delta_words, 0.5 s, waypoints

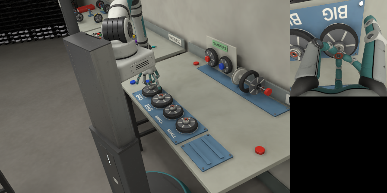R -109 875 1561, 0 100 0, 60 0 80, 22, tips 0 -19 132, 94 -30 143, 11 15 132, -11 15 133, -93 -31 143. Base. Camera 957, -9 53 85, 99 17 0

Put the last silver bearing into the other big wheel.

R left 1 down 5 away 2 tipaway 0 close 15t500503498i501500500m499499499r502498498l500500500
